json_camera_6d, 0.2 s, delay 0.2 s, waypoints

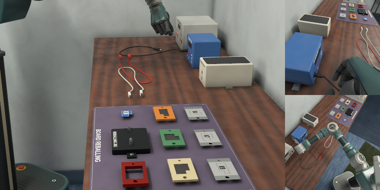R 127 -258 1907, 48 79 37, -10 47 -88, 9, tips 18 30 106, 18 64 108, 6 43 74, -10 40 66, -21 39 60. Base. Camera 536, 0 -94 -35
{"arm": {"position": [0.127, -0.258, 1.907], "rotation": [0.872, -0.384, -0.305, -0.099, 0.471, -0.877], "gripper": 0.009, "thumb": [0.018, 0.030, 0.106], "index": [0.018, 0.064, 0.108], "middle": [0.006, 0.043, 0.074], "ring": [-0.010, 0.040, 0.066], "little": [-0.021, 0.039, 0.060]}, "base": [0.000, 0.000, 0.000]}

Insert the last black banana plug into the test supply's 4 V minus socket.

{"arm": {"position": [0.081, -0.277, 1.979], "rotation": [0.805, -0.297, -0.514, -0.397, 0.375, -0.838], "gripper": 0.010, "thumb": [0.018, 0.030, 0.106], "index": [0.018, 0.064, 0.108], "middle": [0.006, 0.043, 0.074], "ring": [-0.010, 0.040, 0.066], "little": [-0.021, 0.039, 0.060]}, "base": [0.000, 0.000, 0.000]}
